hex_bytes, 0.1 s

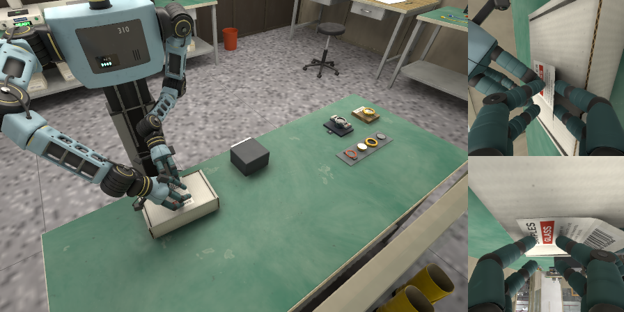R -177 660 485, 59 74 32, -48 0 88, 24, tips 19 -20 131, 19 20 131, -19 20 131, -19 -19 131. L -219 658 540, 41 52 -75, -25 86 45, 12, tips 18 17 131, 19 -11 130, -19 -15 131, -19 17 131. Base. Camera 752, -1 70 71, 100 1 0

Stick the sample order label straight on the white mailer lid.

8067FB800800800800C8C800800800800800800800800800800800800800800800800800800CF28008008008007F280A800800800800800800800800800
